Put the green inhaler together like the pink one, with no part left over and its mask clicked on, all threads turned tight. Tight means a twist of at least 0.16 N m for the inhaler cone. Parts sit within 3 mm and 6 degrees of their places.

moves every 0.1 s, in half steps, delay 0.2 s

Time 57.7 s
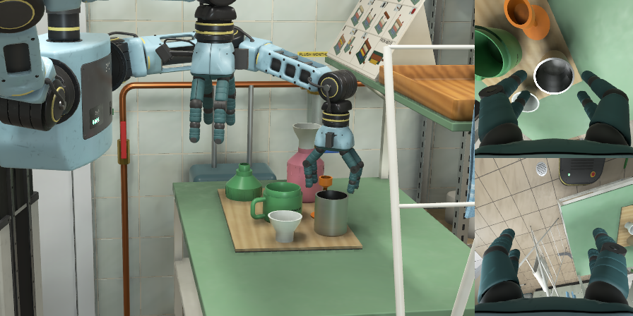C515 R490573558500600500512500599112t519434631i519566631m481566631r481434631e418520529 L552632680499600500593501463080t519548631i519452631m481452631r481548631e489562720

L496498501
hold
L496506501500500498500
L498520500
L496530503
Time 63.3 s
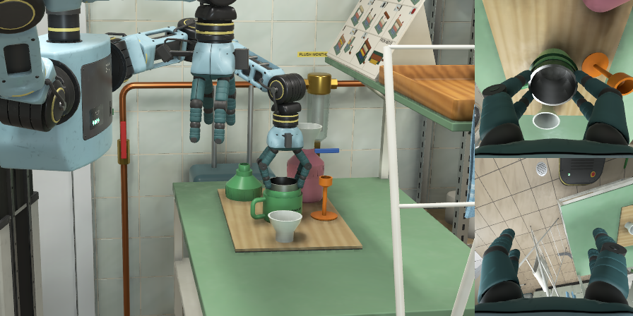C515 R490573558500600500512500599112t519434631i519566631m481566631r481434631e418520529 L526638700500600500599500513058t519536631i519461631m481461631r481536631e469561748

hold
Lt500489498i500518497m500518497r500483497
Lt500499500i500500501m500499500r500501500
Lt500502500i500498500m500498500r500502500
Lt500504500i500496500m500496500r500504500
Lt500507500i500495500m500495500r500507500
Lt499507500i500494500m500494500r500507500
Lt499504500i500498500m500498500r500504500
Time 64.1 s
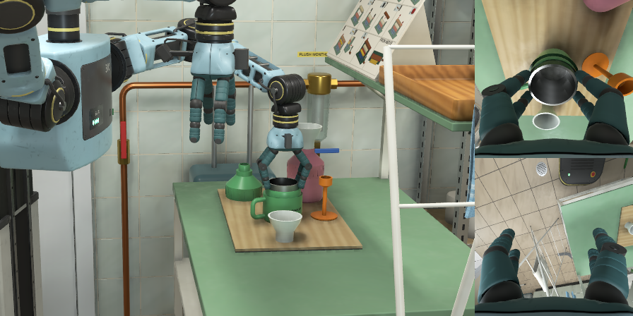C515 R490573558500600500512500599112t519434631i519566631m481566631r481434631e418520529 L526638700500600500599500513064t519539631i519459631m481458631r481539631e470561747

Lm500501500
L498490500500498500500m500502500
L500476500500494500500i500501500
L511460504500486500500
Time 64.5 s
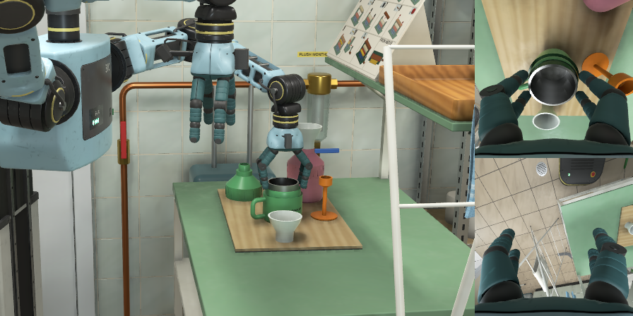C515 R490573558500600500512500599112t519434631i519566631m481566631r481434631e418520529 L526638701500600500599500513073t518544631i519455631m481454631r481544631e469561748

L530450511502476500500
L554450520502466500500
L573460529500462500500
L584472533500460500500t500487500i500511500m500512500r500488500e538488460
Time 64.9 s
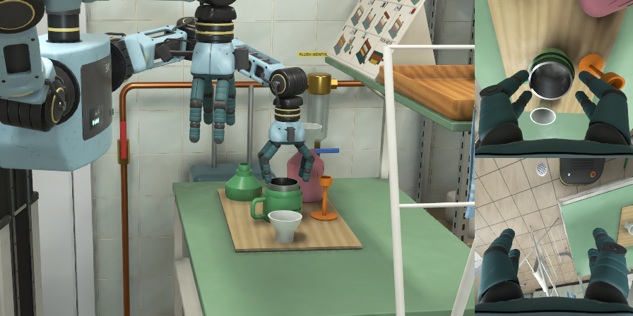C515 R490573558500600500512500599112t519434631i519566631m481566631r481434631e418520529 L528633701500600500598500519073t518544631i519455631m481456631r481544631e469560747

L588486535500460500500
L578498530500464498500t500488500i500511500m500512500r500488500
L556510524502472498500i500505500m500505500r500495500
L535514515502482498500i500505500m500504500r500496500
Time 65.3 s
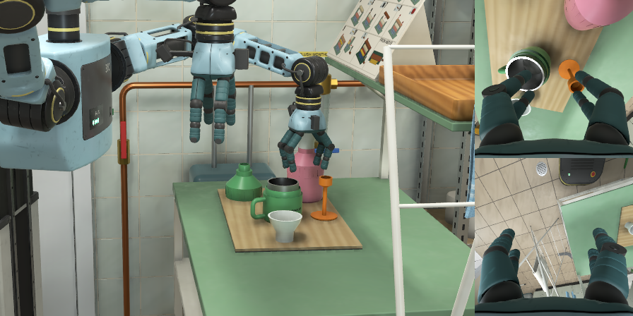C515 R490573558500600500512500599112t519434631i519566631m481566631r481434631e418520529 L541628706499600500592501540058t518536631i519462631m481463631r481538631e475558742

L515510508t500497500i500505499m500505499r500495499
Lt500490498i500516497m500516497r500484497
Lt500496500i500506499m500506499r500494499
Lt500502500i500499500m500498500r500502500
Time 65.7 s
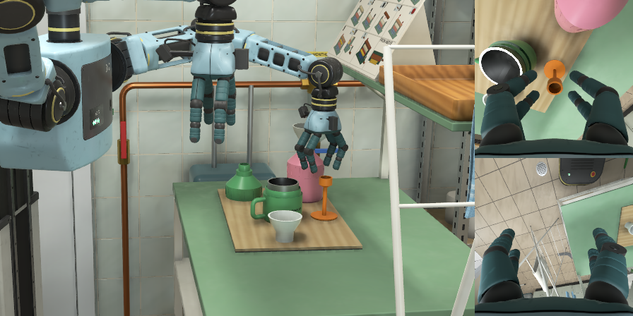C515 R490573558500600500512500599112t519434631i519566631m481566631r481434631e418520529 L549629709499600500586500552046t518530631i519468631m481469631r481531631e479559737

Lm500493501r500507501
Lm500494501r500506501
L498502500
L498514500
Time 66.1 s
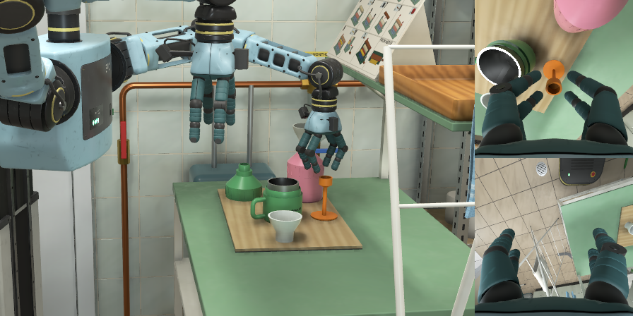C515 R490573558500600500512500599112t519434631i519566631m481566631r481434631e418520529 L549630709500600501586500552039t518528631i519473631m481473630r481527630e479559737

L498528500
L498536498
L498534498498500498500
L498524498
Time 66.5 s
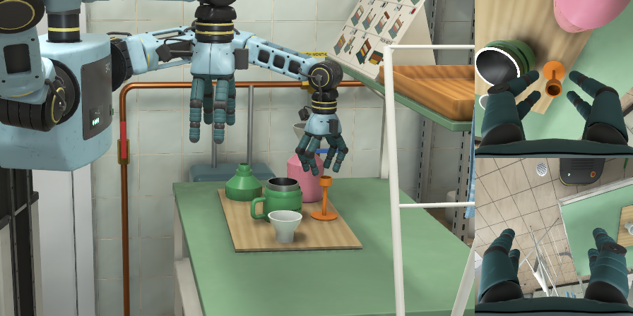C515 R490573558500600500512500599112t519434631i519566631m481566631r481434631e418520529 L549632710500600501586500552043t518530631i519471631m481470631r481530631e479560737

L498512500
L498504500500500500500
Lt500495500i500505500m500505500r500494500
Lt500496500i500503500m500503500r500497500
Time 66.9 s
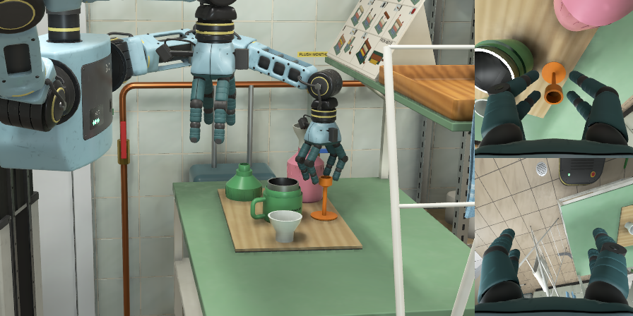C515 R490573558500600500512500599112t519434631i519566631m481566631r481434631e418520529 L549636709500600500586500552043t518530631i519471631m481470631r481530631e480562737

Lt500493499i500511498m500511498r500489498
Lt500496500i500504500m500504500r500496500
Lt500496500i500504500m500504500r500496500
Lt500497501i500503501m500503501r500497501
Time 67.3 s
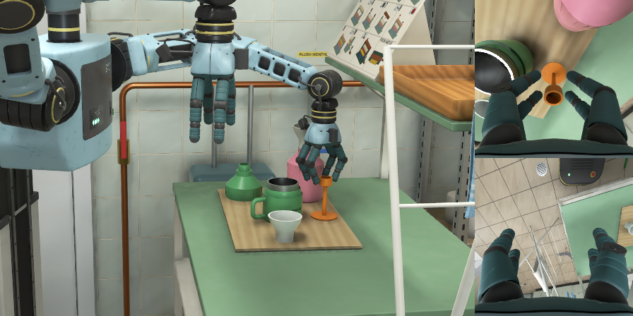C515 R490573558500600500512500599112t519434631i519566631m481566631r481434631e418520529 L549637709500600500585500552035t518526631i519474631m481474631r481526631e480562737

Lt500496501
Lt500496500i500504500m500501500r500499500
Lt500492497i500513496m500514495r500486495
Lt500484492i500526488m500528487r500472487
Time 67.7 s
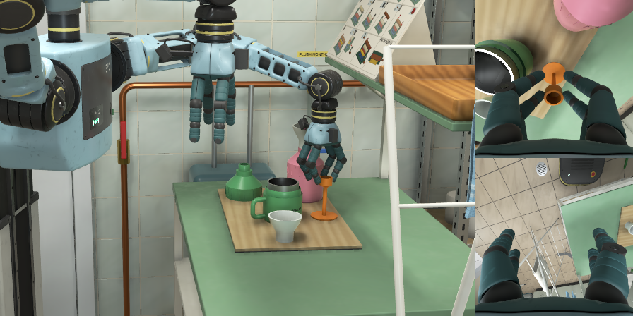C515 R490573558500600500512500599112t519434631i519566631m481566631r481434631e418520529 L549636709500600500586500552025t518521631i519479631m481478631r481522631e480562737

L498496500t500480490i500531483m500535482r500465482
L496480503t500487494i500520488m500531484r500468484
L495458507500498500500t500510505i500484507m500502501r500498501
L487430518500494500500t500511505
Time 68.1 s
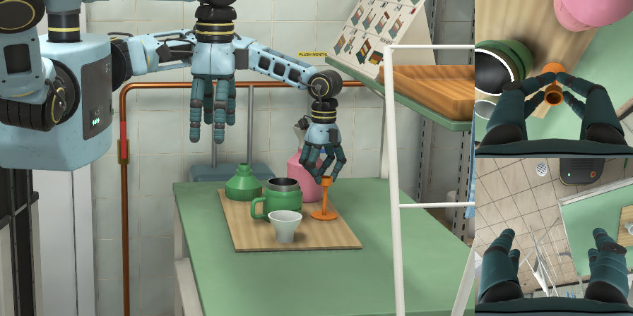C515 R490573558500600500512500599112t519434631i519566631m481566631r481434631e418520529 L549636709500600500585500552000t518508626i519497624m481480630r481520630e480562737

L476408530500490500500
L458396539500486500500m500504500r500496500
L441392540500486500500m500505500
L424396530500484500500t500500501i500499500m500506499r500495499e434472555
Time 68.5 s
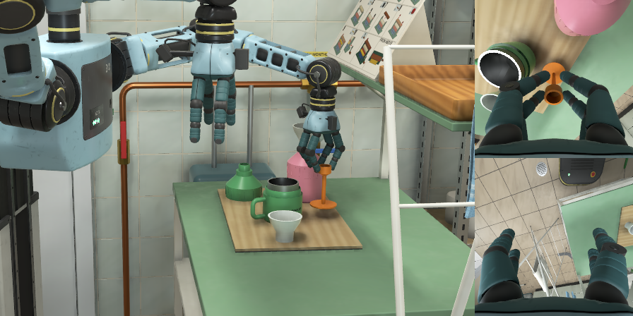C515 R490573558500600500512500599112t519434631i519566631m481566631r481434631e418520529 L548627712500600500584500554017t518518630i519485630m481479632r481521632e477559739

L409404514500486500500r500494499e435478551
L403422487500486502500t500499500m500506498r500493498
L407444460500486502500m500507498
L426480439500488502500r500492498
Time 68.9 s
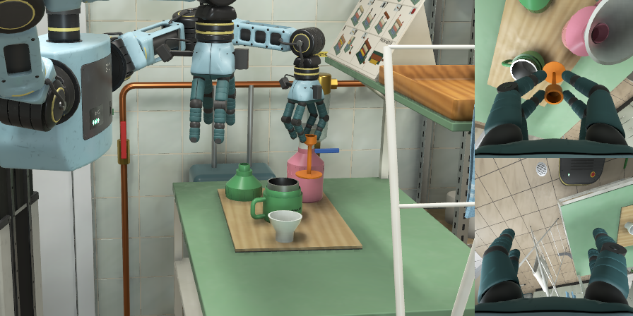C515 R490573558500600500512500599112t519434631i519566631m481566631r481434631e418520529 L537611717501600500579499561021t518519631i519482631m481479632r481521632e466554749

L447510431500488502500m500508497r500492497
L469532442
L484540460498494502500r500491497
L493530479m500509497
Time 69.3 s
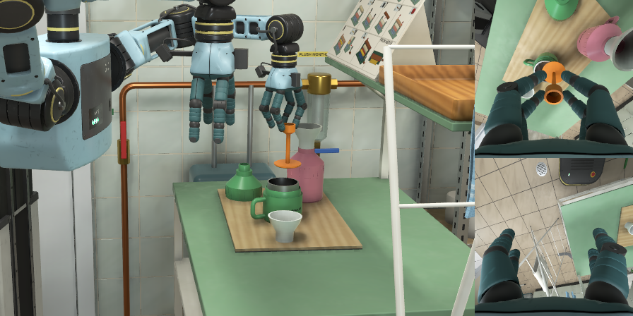C515 R489573558500600500512500599112t519434631i519566631m481566631r481434631e419520529 L524605709501600500575499566020t518518631i519482631m481479632r481521632e461553752

Lr500490497
Lm500510497
hold
Lm500511496r500489496
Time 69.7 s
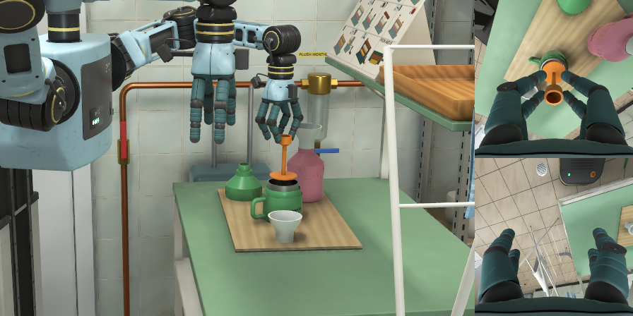C515 R490573558500600500512500599112t519434631i519566631m481566631r481434631e418520529 L523610704500600500573500568020t518518631i519482631m481479632r481521632e462554752

hold
Lr500488496
L498506500m500512496
L498516500
L498530500m500513496r500487496
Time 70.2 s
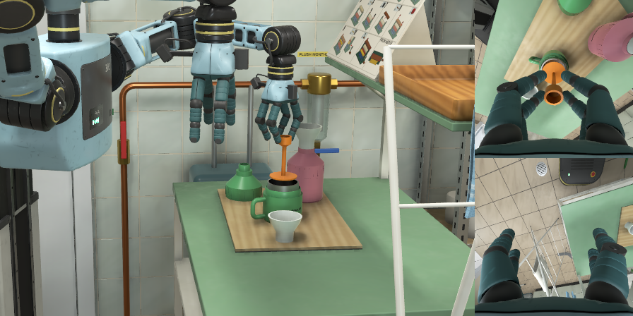C515 R490573558500600500512500599112t519434631i519566631m481566631r481434631e418520529 L523610704500600500573500568020t518518631i519482631m481479631r481520631e462554752

L498540500
L498554500r500486496
L498570500m500514496e508510497
L498580498
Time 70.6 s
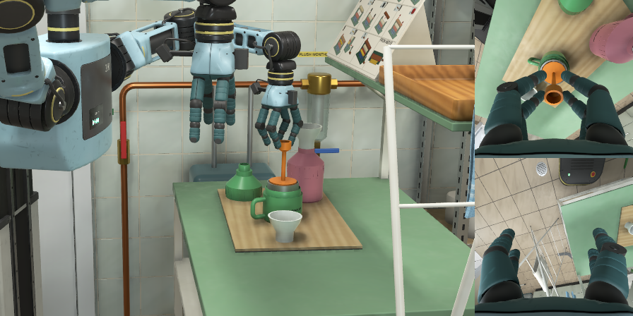C515 R490573558500600500512500599112t519434631i519566631m481566631r481434631e418520529 L523614704500600500573500568020t518518631i519482631m481480631r481520631e463555752

L498580498r500485495
L496568501m500515495
L496552501
L496534501m500516495r500484495
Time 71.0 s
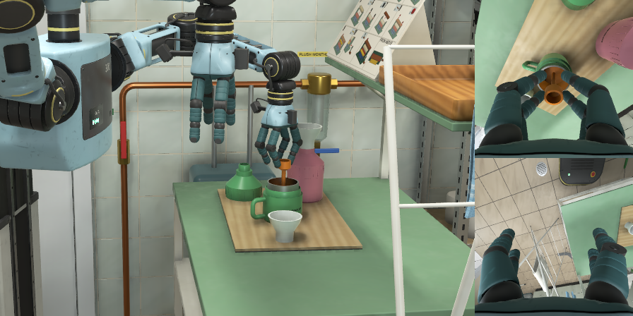C515 R490573558500600500512500599112t519434631i519566631m481566631r481434631e418520529 L523627704500600500573500568020t518518631i519482631m481480631r481520632e464558751

hold
L498506500r500484494
Lm500517494r500483494
hold
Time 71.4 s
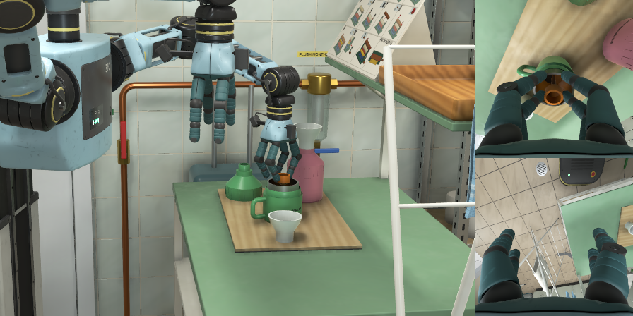C515 R490573558500600500512500599112t519434631i519566631m481566631r481434631e418520529 L523634704500600500573500568020t518518631i519482631m481480632r481520632e465559751

Lm500518494
Lt500507500i500493500m500512495r500489495
Lt500510500i500490500m500507496r500494496
Lm500506496r500495496
Lm500504497r500496497
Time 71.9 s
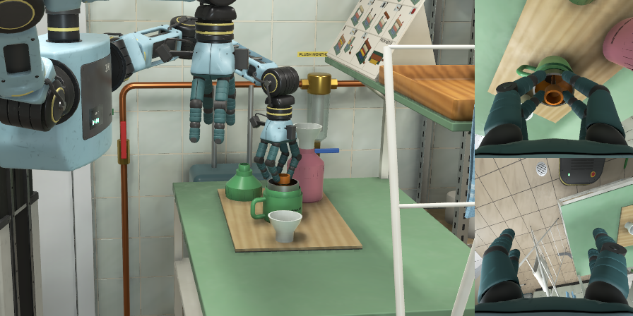C515 R490573558500600500512500599112t519434631i519566631m481566631r481434631e418520529 L523634704500600500573500568025t518521631i519479631m481480631r481520631e465560751

Lm500503497r500497497
Lm500501498r500498498
L498496500t500505500i500495500m500496499r500504499
L497482505500498500500t500517500i500483500m500481501r500519501
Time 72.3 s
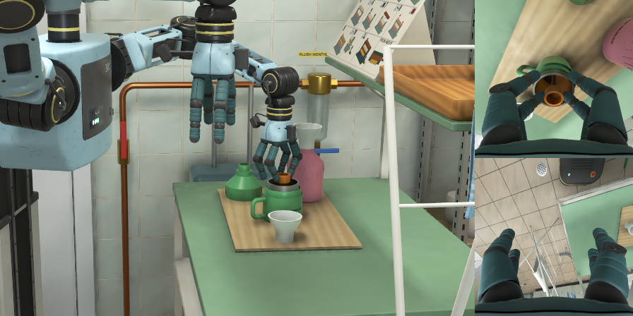C515 R490573558500600500512500599112t519434631i519566631m481566631r481434631e418520529 L523634704500600500573500568039t518528631i519472631m481479629r481522629e465560751

L492466513t500528500i500472500m500463501r500536501
L479460536500494500500t500526500i500473500m500465502r500534502
L467464562500492500500m500476501
L454476592500490500500i500491499m500490500r500510500
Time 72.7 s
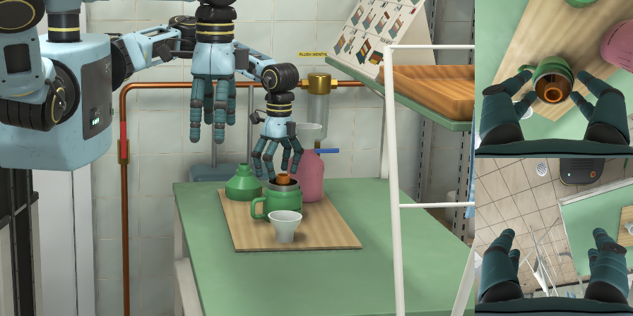C515 R490573558500600500512500599112t519434631i519566631m481566631r481434631e418520529 L522631705500600500572500569077t518548632i519455632m481458631r481542631e464559751

L445490612500490500500
L438502623502488502500
L437510625502488502500
L440516619502488502500
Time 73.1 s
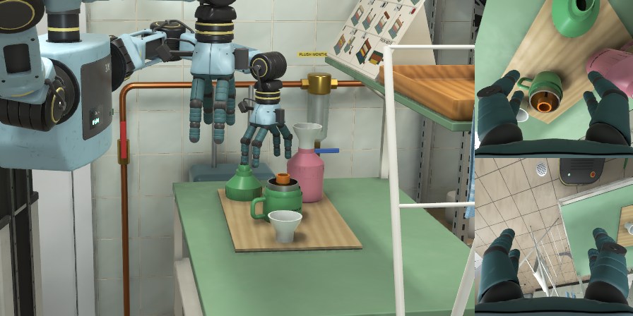C515 R490573558500600500512500599112t519434631i519566631m481566631r481434631e418520529 L515627720501600499569500573101t518559631i519442631m481441631r481558631e452563759

L446520608502490502500
L457526586502492502500
L469528560502494502500e456526503
L481520533
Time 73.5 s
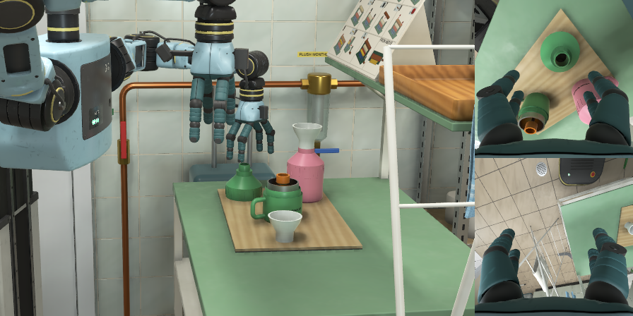C515 R490573558500600500512500599112t519434631i519566631m481566631r481434631e419520529 L506630738500600499564500577101t518559631i519441631m481441631r481558631e435571764

L490510516
hold
hold
hold
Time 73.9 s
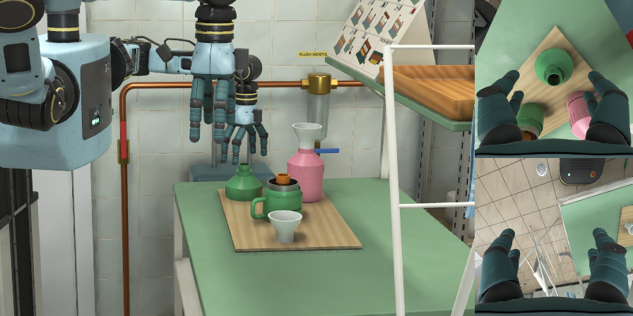C515 R490573558500600500512500599112t519434631i519566631m481566631r481434631e419520529 L503633744500600500562500578101t518559631i519441631m481441631r481558631e429575764

hold
hold
L499498496
hold
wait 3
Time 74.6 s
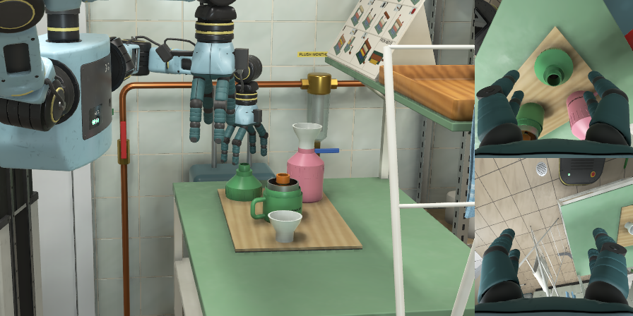C515 R490573558500600500512500599112t519434631i519566631m481566631r481434631e419520529 L503633744500600500562500578101t518559631i519441631m481441631r481558631e429574764

L496514501
L496532501500500498500
L496558501
L498574498
L498582498
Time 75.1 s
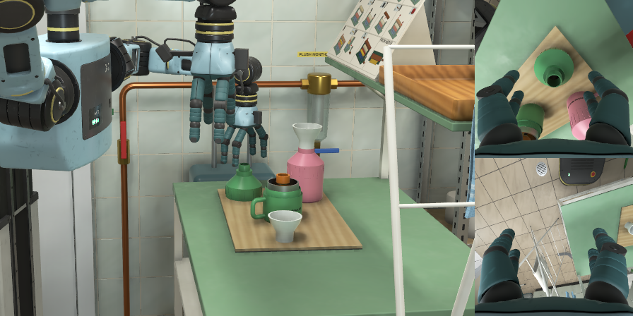C515 R490573558500600500512500599112t519434631i519566631m481566631r481434631e419520529 L503635744500600500562500578101t518559631i519441631m481441631r481558631e429574764

L498580500
L498566500
L496550499
L496530499
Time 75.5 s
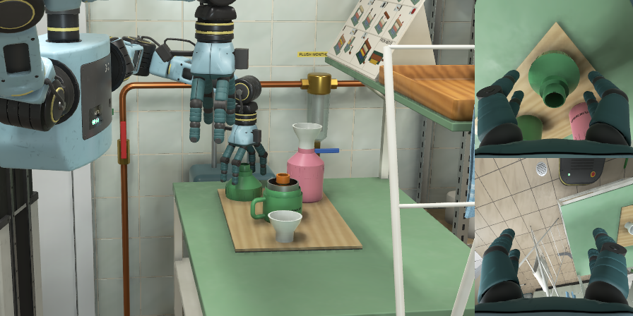C515 R490573558500600500512500599112t519434631i519566631m481566631r481434631e419520529 L503648744500600500562500578101t518559631i519441631m481441631r481558631e431574764

hold
hold
Lt500495500i500505500m500505500r500495500
hold
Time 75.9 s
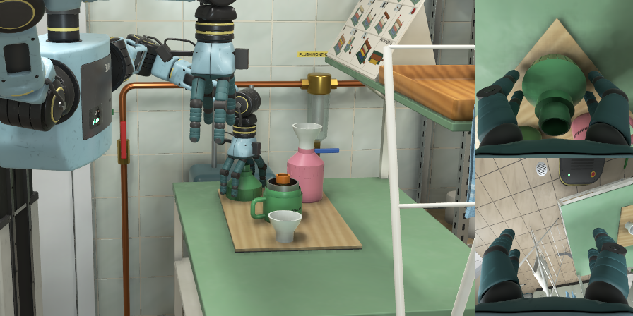C515 R490573558500600500512500599112t519434631i519566631m481566631r481434631e419520529 L503655744500600500562500578101t518559631i519441631m481441631r481558631e433573764

Li500505500r500495500
Lt500495500i500505500m500504500r500495500
Lt500495500i500505500m500505500r500495500
Li500505500r500495500
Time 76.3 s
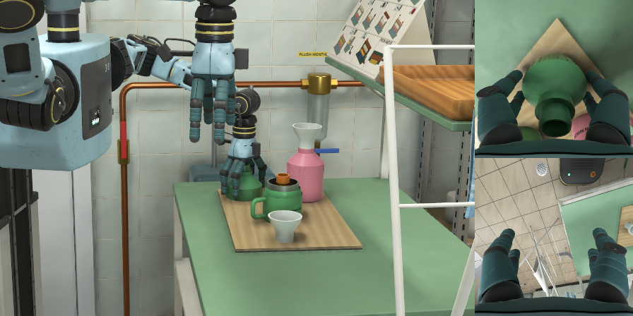C515 R490573558500600500512500599112t519434631i519566631m481566631r481434631e419520529 L503655744500600500562500578091t518554631i519446631m481446631r481554631e433573764

Lt500495500i500505500m500505500r500495500
Lt500495500i500505500m500505500r500499500
Lt500499500i500502500m500502500r500498500
Lt500487500i500522500m500521500r500478500
Lt500474498i500541494m500541495r500458494
Lt500464494i500554486m500554487r500445486
L500494500
L500480498500498500500e498494502
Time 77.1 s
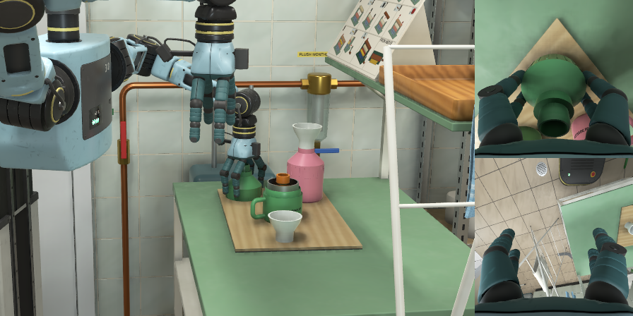C515 R490573558500600500512500599112t519434631i519566631m481566631r481434631e419520529 L503655744500600500562500578078t518547631i519452631m481451631r481548631e433573764

L499460496500492500500m500553486e494494503
L504434487500482500500
L508412476500472500500
L521400456500464500500
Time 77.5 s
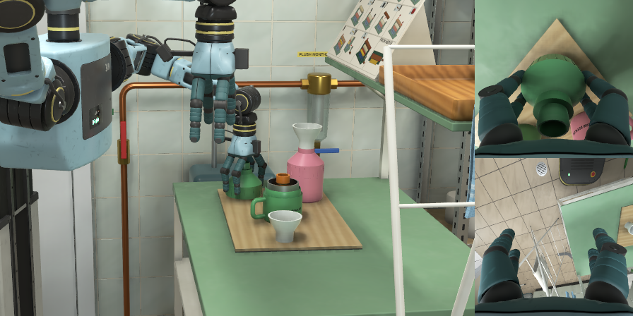C515 R490573558500600500512500599112t519434631i519566631m481566631r481434631e419520529 L503652744500600500561500579077t519546631i519453631m481452631r481547631e433572764

L532402434500458500500
L541412415500456500500
L548424403500456500500
L551434397498456500500
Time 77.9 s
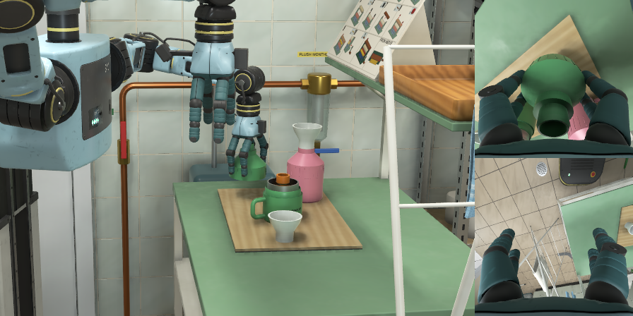C515 R489573558500600500512500599112t519434631i519566631m481566631r481434631e419520529 L506638739501600500546500589077t519546631i519453631m481452631r481547631e434571764

L552444393498456500500
L553452388498454500500e597456459
L553462388500456500500
L549476397500460498500
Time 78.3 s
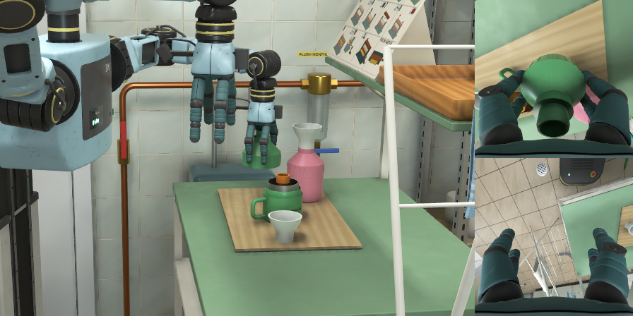C515 R490573558500600500512500599112t519434631i519566631m481566631r481434631e419520529 L515626723500600500522500597077t519546631i519453631m481452631r481547631e448566760

L543490410500466498500
L530508435498474498500
L518520459498482498500
L507520481
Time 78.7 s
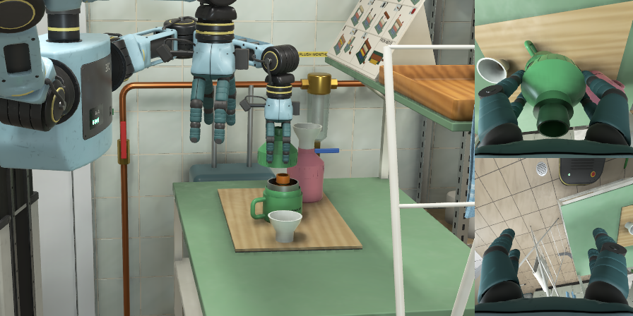C515 R490573558500600500512500599112t519434631i519566631m481566631r481434631e418520529 L523622706500600501499499600077t519546631i519453631m481452631r481547631e463560752

hold
hold
hold
hold
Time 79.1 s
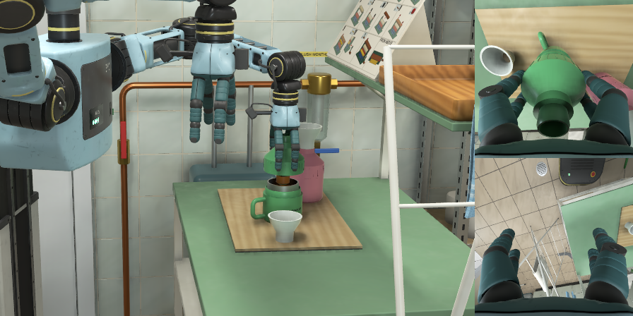C515 R490573558500600500512500599112t519434631i519566631m481566631r481434631e418520529 L526625700500600500491500600077t519546631i519453631m481452631r481547631e467560749

L498512500
L498524500
L498538500
L498544502
L498542500
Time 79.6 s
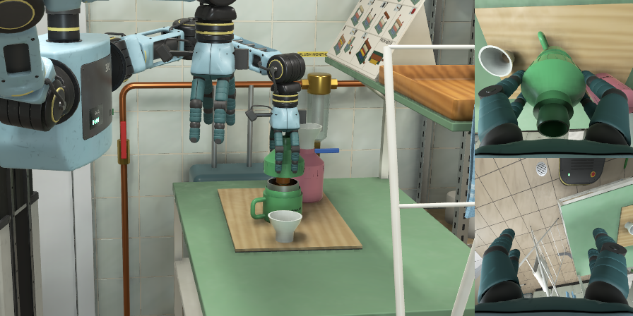C515 R490573558500600500512500599112t519434631i519566631m481566631r481434631e418520529 L526626700501600500491500600077t519546631i519453631m481452631r481547631e467560749

L496538501
L498530500
L498526500500502500500
L498518500500514500500
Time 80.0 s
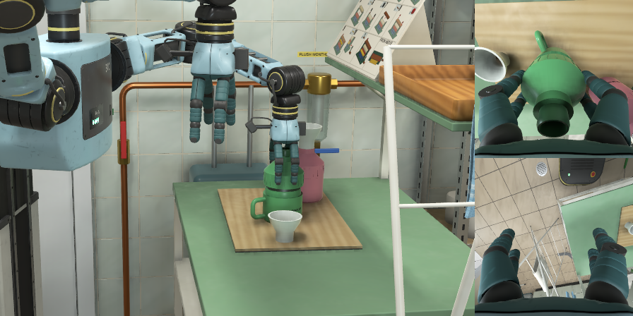C515 R490573558500600500512500599112t519434631i519566631m481566631r481434631e418520529 L526633700500600500491500600077t519546631i519453631m481452631r481547631e468562749

L498512500500534500500
L498508500500570500500e505498495
L498508500500604500500i501553485m501553486r501448485
L498508500502628500500
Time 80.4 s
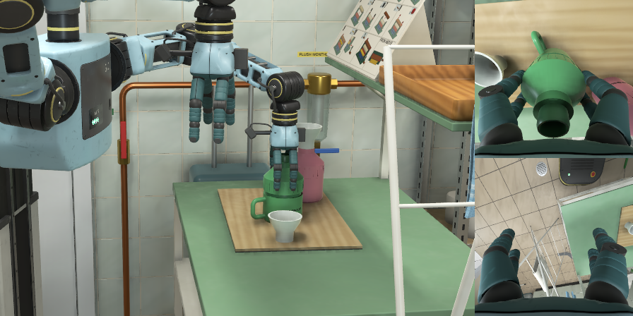C515 R489573558500600500512500599112t519434631i519566631m481566631r481434631e418520529 L526636700501600500498500600077t519546631i519453631m481452631r481547631e469563749

L498508500502638500500
L498508500502640502500
L498508500502640502500e505498495
L498508498502640500500i501553486m501553486r501448486
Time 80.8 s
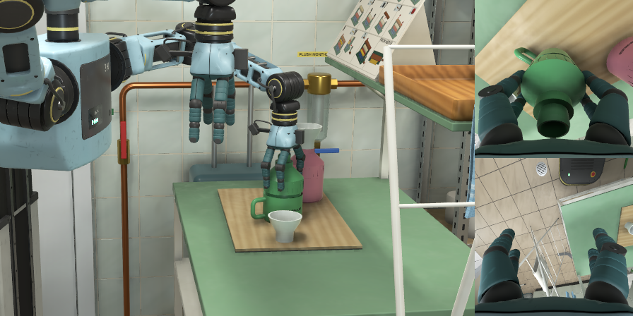C515 R489573558500600500512500599112t519434631i519566631m481566631r481434631e419520529 L526636701501600500557500582077t519546631i519453631m481452631r481547631e469563749

L498508498502642500500i501553486m501553486r501448486
L498508498502642500500i501553486m501553487r501448486
L498508500502642500500t499466495i501553486m501553487r501448486
L496508501502640500500i501553486m501553487r501448486
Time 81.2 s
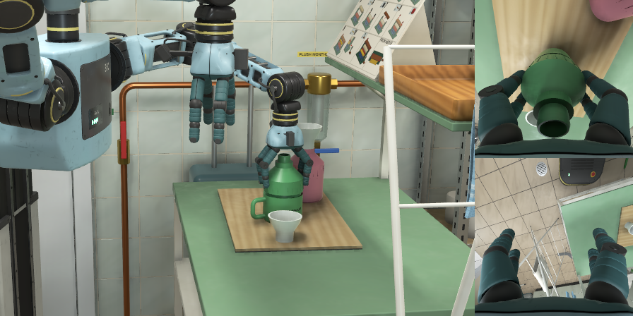C515 R489573558500600500512500599112t519434631i519566631m481566631r481434631e419520529 L526637700501600500598499517077t519546631i519453631m481452631r481547631e469563748

L496508501502640500500i501553486m501553486r501448486e500500500
L496508501502640500500i501553486m501553486r501448486e500498500
L496508501502642500500i501553486m501553487r501448486e500498500
L496508501502642500500i501553486m501553487r501448486e500502500
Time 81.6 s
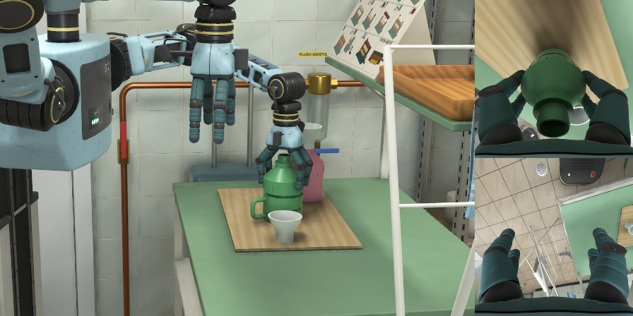C515 R490573558500600500512500599112t519434631i519566631m481566631r481434631e419520529 L526637700500600500582500442077t519546631i519453631m481452631r481547631e469564748

L496508501502642500500i501553486m501553487r501448486e500502500
L496508501502640500500i501553486m502553486r501448486e500500500
L496508501502640500500i502553486m502553486r502448486
L496508501502640500500i502553486m502553486r502448486
